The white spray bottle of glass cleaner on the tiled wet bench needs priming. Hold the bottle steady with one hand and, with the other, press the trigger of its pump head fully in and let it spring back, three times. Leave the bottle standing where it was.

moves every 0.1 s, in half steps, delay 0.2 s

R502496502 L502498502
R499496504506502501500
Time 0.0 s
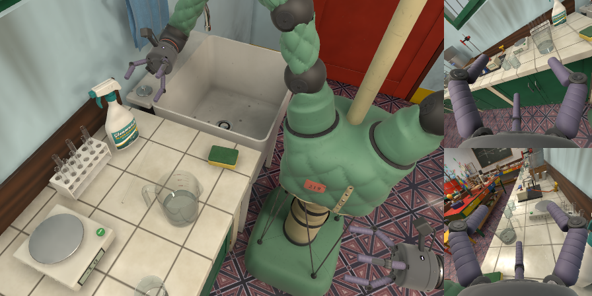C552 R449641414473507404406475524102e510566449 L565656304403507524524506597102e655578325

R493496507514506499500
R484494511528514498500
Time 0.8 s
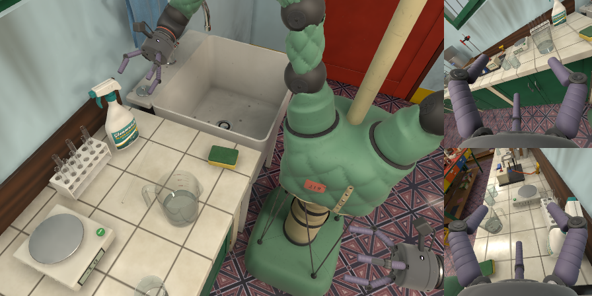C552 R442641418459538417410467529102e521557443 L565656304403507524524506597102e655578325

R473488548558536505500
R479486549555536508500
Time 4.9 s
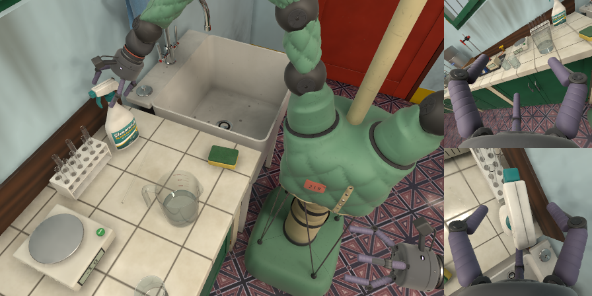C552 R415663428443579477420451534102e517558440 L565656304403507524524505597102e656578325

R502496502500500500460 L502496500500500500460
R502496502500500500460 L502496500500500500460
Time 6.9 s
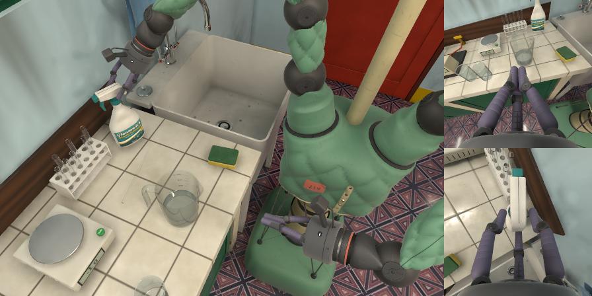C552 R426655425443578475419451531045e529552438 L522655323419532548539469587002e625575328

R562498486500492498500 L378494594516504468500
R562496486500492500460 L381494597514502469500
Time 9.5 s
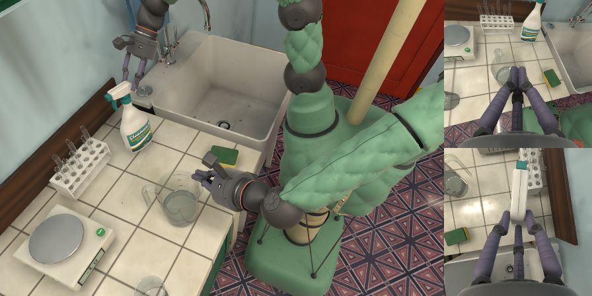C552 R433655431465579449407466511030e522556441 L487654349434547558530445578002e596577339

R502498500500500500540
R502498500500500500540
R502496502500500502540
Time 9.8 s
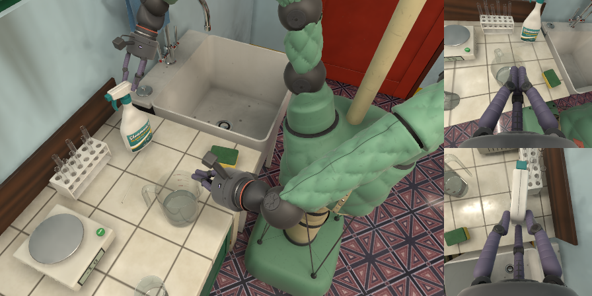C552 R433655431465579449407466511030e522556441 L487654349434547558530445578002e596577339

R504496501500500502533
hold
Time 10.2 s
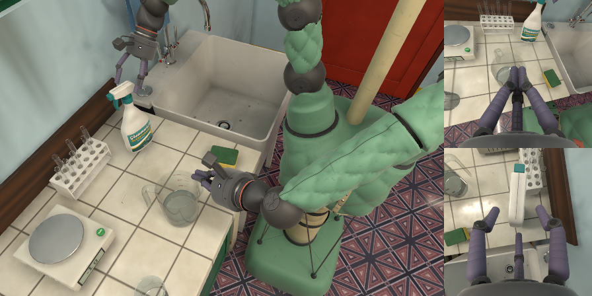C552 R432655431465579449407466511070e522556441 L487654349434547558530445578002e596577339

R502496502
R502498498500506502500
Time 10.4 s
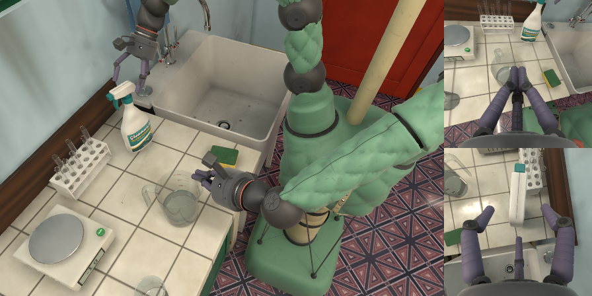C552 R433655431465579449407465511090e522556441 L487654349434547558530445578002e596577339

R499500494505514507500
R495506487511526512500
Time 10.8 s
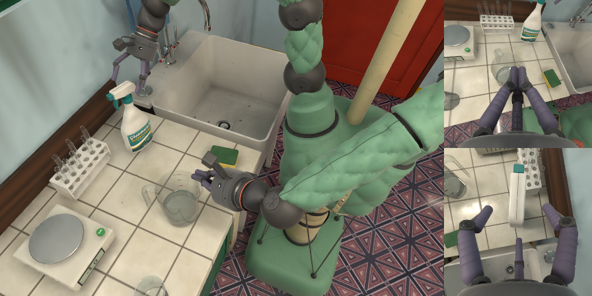C552 R432656431462579451408464513090e523555441 L487654349434547558530445578002e596577339

R486524478517538515500
R484528483514530509500
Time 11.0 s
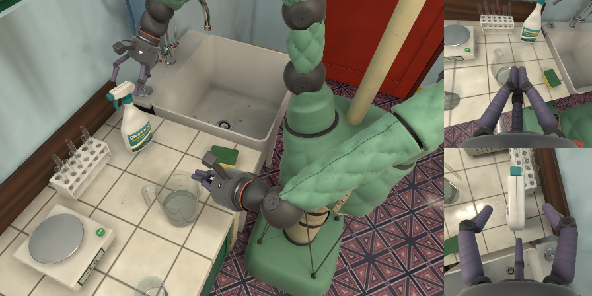C552 R431657429455579458411460520090e526554439 L487654349434547558530445578002e596577339

R483530487509518506500
R488522492
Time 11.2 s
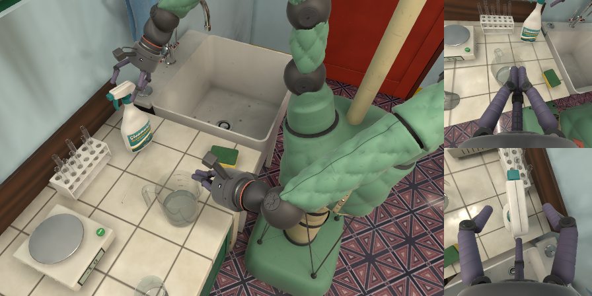C552 R430659427447578468416454528090e528553439 L487654349434547558530445578002e596577339

R493510497502504502500
hold
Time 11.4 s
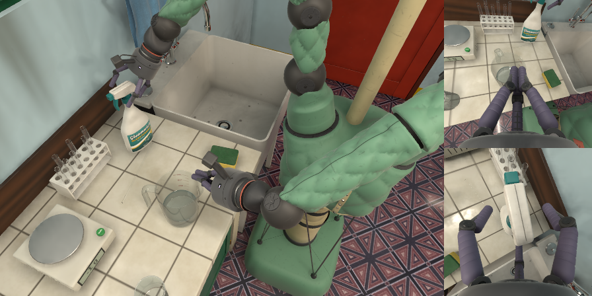C552 R428662426444578474419452532090e527554439 L487654349434547558530445578002e596577339

R502496500
hold
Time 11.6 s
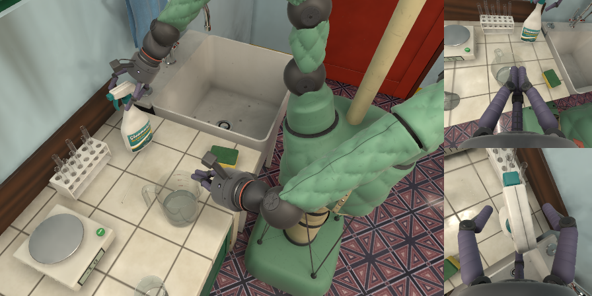C552 R427663425443578476419451533090e526555439 L486654349434547558530445578002e596577339

hold
R509496502500500500460
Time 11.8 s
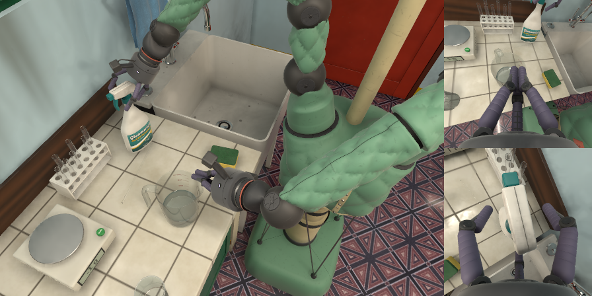C552 R427663425443578476419451533090e526555439 L487654349434547558530445578002e596577339

R513496504500500500460
R513496504500500500460
hold
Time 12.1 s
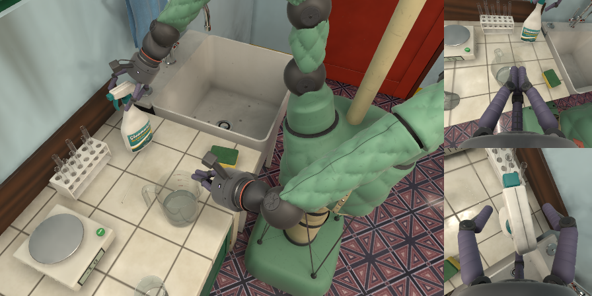C552 R427663425443578476419451533090e526555438 L487654349434547558530445578002e596577339

R505496503500500500460
R502498502500500500460
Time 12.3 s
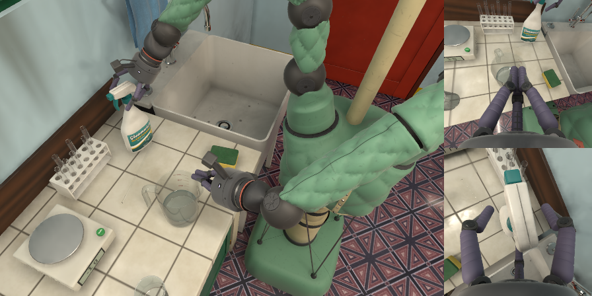C552 R428663425443578476419451533081e527555438 L487654349434547558530445578002e596577339

R502498502500500500460
R502498502500500502490
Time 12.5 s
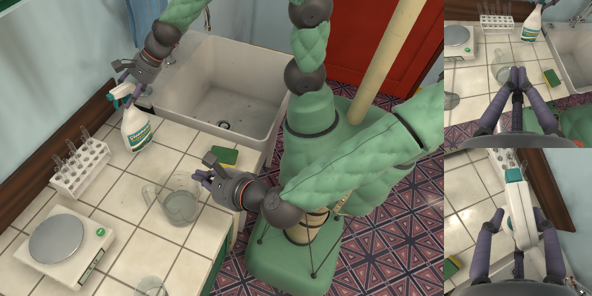C552 R428663425443578476419451533044e527555438 L487654349434547558530445578002e596577339

R502498502500500502490
R502496500500500502490
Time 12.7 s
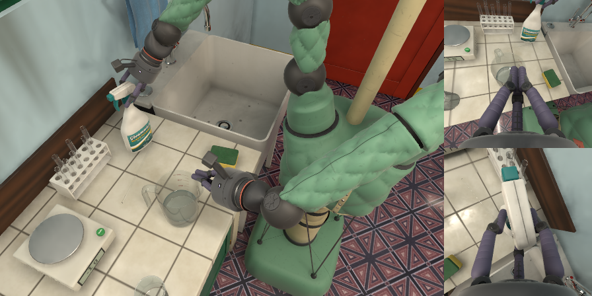C552 R429663425443579476419451533043e527555438 L487654349434547558530445578002e596577339

R502488500
R502480502
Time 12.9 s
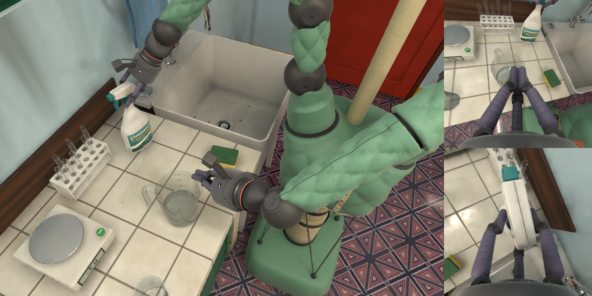C552 R429663425443578476419451533042e527555438 L487654349434547558530445578002e596577339

R502470502
R500460502
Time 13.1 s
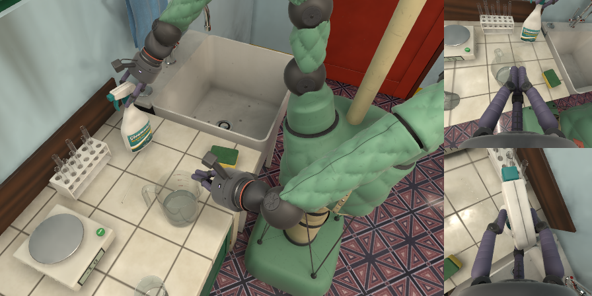C552 R429663425443579476419451533042e527555438 L487654349434547558530445578002e596577339

R502466502
R504474501
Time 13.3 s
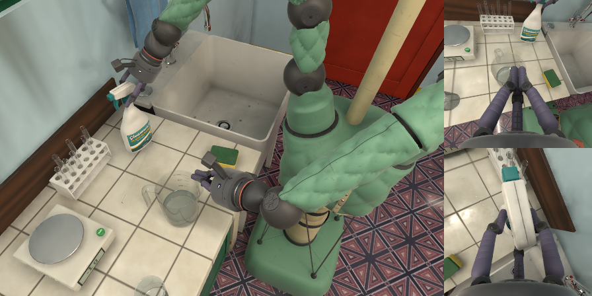C552 R429662425443579476419451533042e528554438 L486654349434547558529445578002e596577339

hold
hold
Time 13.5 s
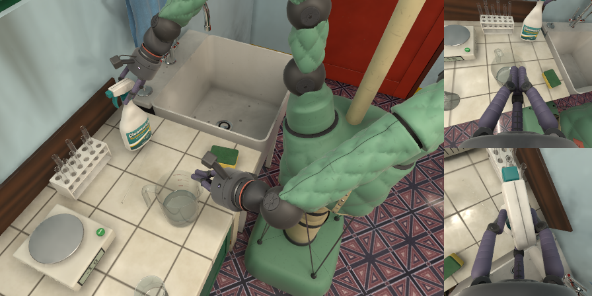C552 R429660425443579476419451533042e529553438 L487654349434547558530445578002e596577339

hold
hold
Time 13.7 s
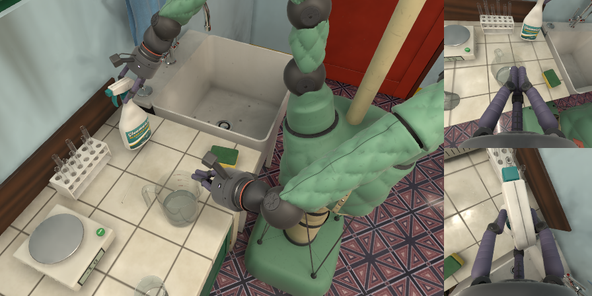C552 R429659425443579476419451533042e530553438 L487654349434547558530445578002e596577339

hold
R504490501
R504488501
hold
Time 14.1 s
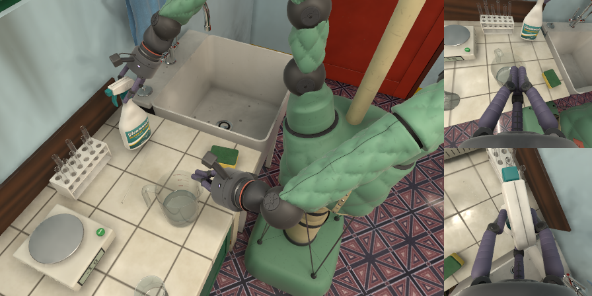C552 R429659425443578476419451533042e530552438 L487654349434547558530445578002e596577339

hold
hold
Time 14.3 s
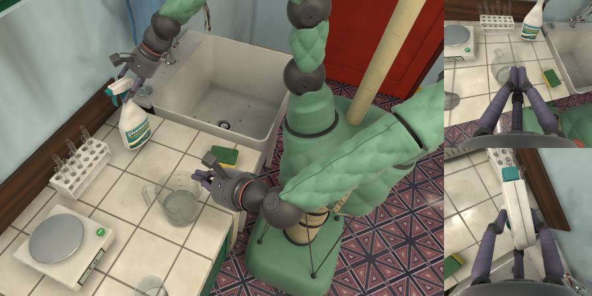C552 R429658425443578477419451533042e530552438 L487654349434547558530445578002e596577339

R510492500 L487496519501500496500
R520492496498498500500 L469496539504498491500
R531492494498496500500 L447496563507496486500
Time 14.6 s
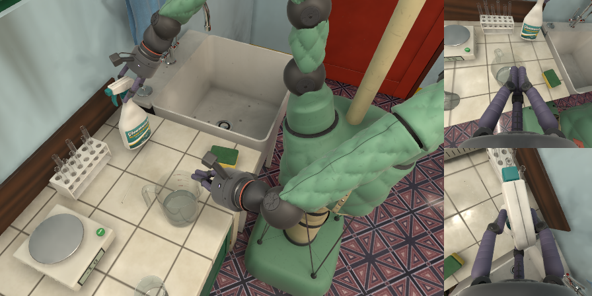C552 R429658425443578476419451533042e530552438 L487654349434547558530445578002e596577339

R541492492500494500500 L432496581509496482500
R551492488500492500500 L424494588509494482500
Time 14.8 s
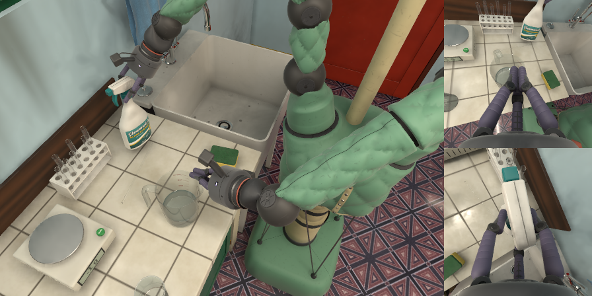C552 R429658425443578476419451533042e531552438 L484654351435548558528444578002e594577340

R554492485500490502500 L422496591510494480500
R558492482498490502500 L422496591510494480500
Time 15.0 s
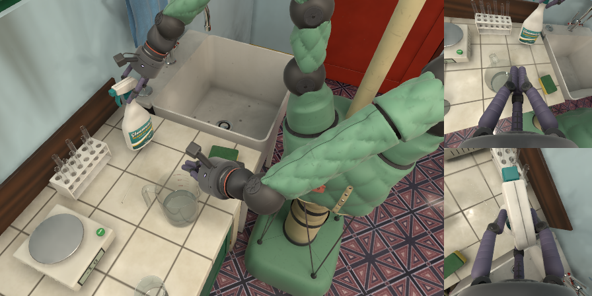C552 R432658424443578475419451532042e533552438 L479654358437550559524441577002e590578343

R560492484498490500500 L422496591510494480500
R560492484500490500500 L423500593509494482500
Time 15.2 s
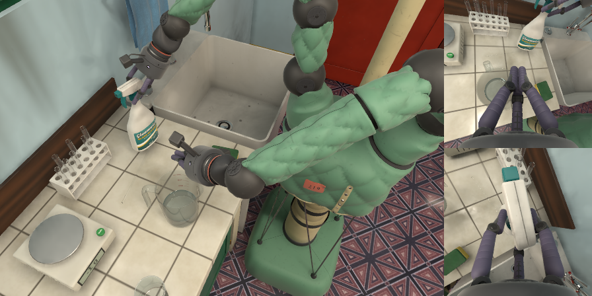C552 R436658423444578474418451530042e536551438 L472654365439552559519437575002e584580348

R558492486500490500500 L429508594507494484500
R552492486500490500500 L440518589504496489500
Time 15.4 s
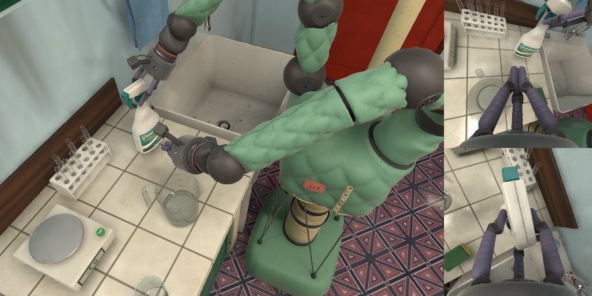C552 R441658421444578472417451527042e540550437 L465654373442555560514434574002e578583352

R549494488498492500500 L453524581503496493500
R537498491498494500500 L468526565
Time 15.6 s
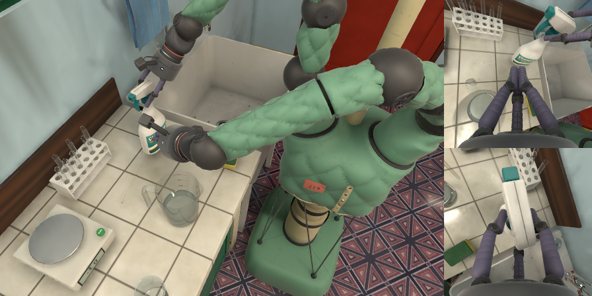C552 R446658420445578471417451525042e543550437 L458655381444556561509432572002e573586357

R527500495 L479522549
R516500497 L491512528
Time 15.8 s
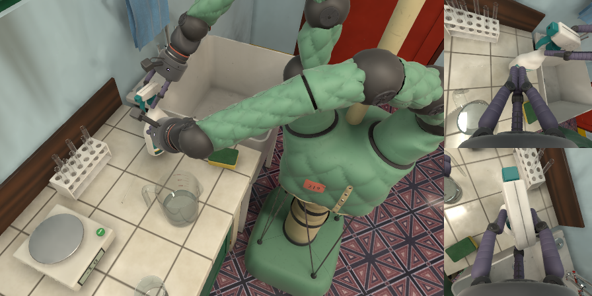C552 R450658419446579469416451523042e546549437 L453657388445557561507431572002e568590362

hold
R506494501
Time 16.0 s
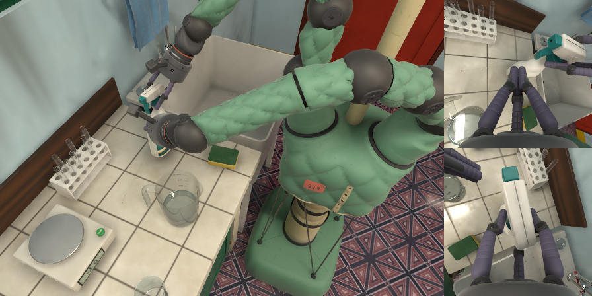C552 R452659418446578468416451522042e548549436 L451659393445558560506431572002e566592364

hold
hold
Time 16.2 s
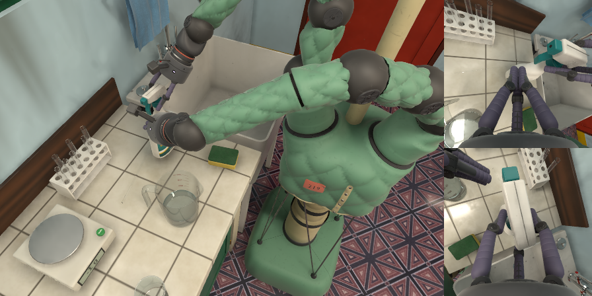C552 R453659418447578468415451522042e548549436 L450660394445557560506431572002e565593365

hold
hold
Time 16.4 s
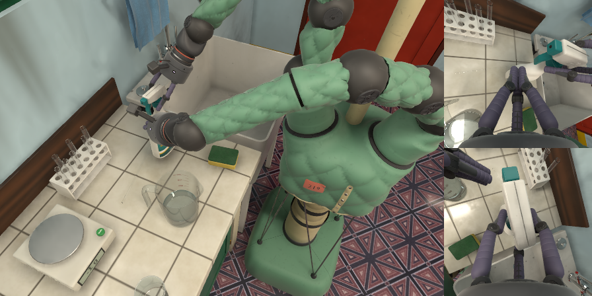C552 R453659418447578468415451522042e548549436 L450660394445557560506430572002e565593365

hold
L506494501
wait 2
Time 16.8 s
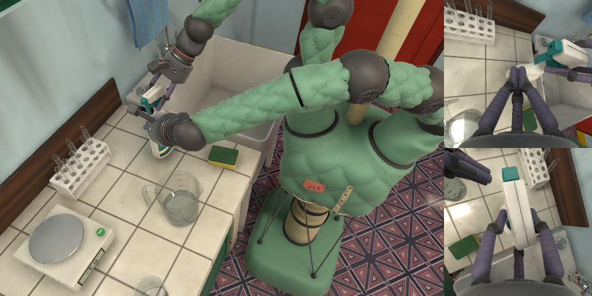C552 R453659418447578468415451522042e548549436 L450660394445557560506430572002e565593365

L504494501
hold
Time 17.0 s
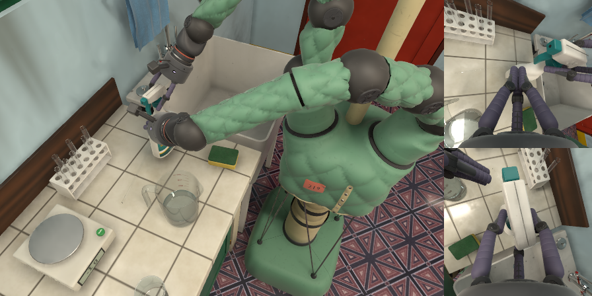C552 R453659418447578468415451522042e548549436 L450660394445557560506430572002e566592365

hold
R504504501500500500500 L493510518
R504514501500500498500 L485522536
R502518502 L479532549
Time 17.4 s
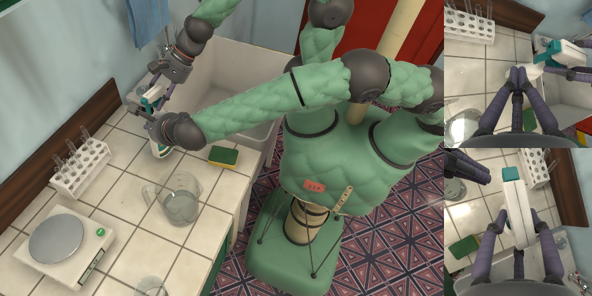C552 R453659418447578468415451522042e548549436 L450660394445557560506430572002e566592365

R503514504499500496500 L482528553
R505506503 L497516547
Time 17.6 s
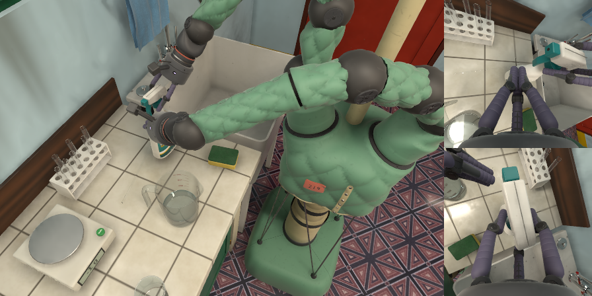C552 R453661418447579468415451521042e547550436 L449662396445557560506430572002e564594367

R506502501 L512506540
L522498540
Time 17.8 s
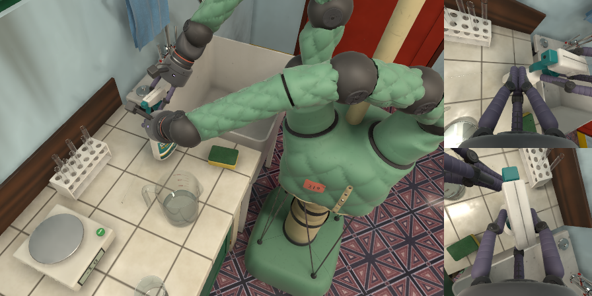C552 R452663418448579468415452521042e545551437 L447665401445558560506430572002e562596369

L525496542
L519494533
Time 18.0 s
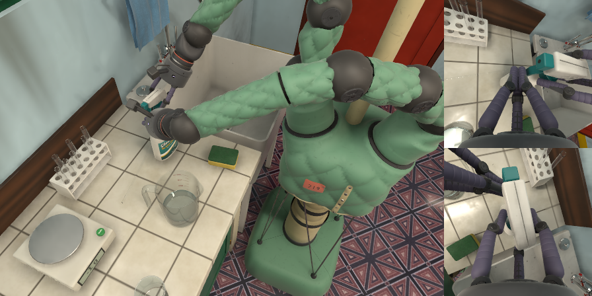C552 R453663418448580468414453522042e545551437 L447666404444557560506431572002e562596371

L515494524
L512494518
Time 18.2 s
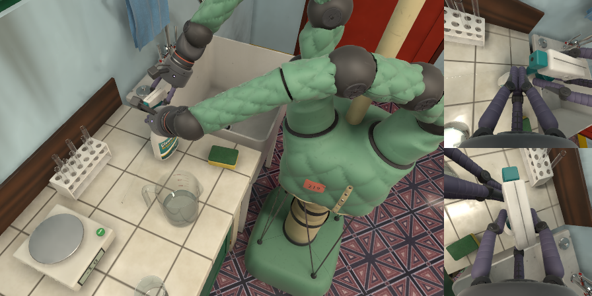C552 R453663418448580469415453522042e545551437 L448666407444557560505431572002e563594372

hold
hold
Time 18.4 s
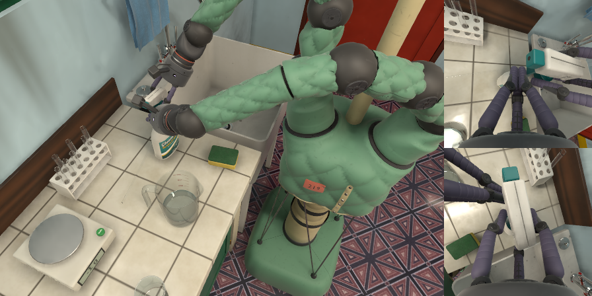C552 R453663419448580469414453521042e545550436 L449666408444558559505431572002e563594373

L503494504
L494494489
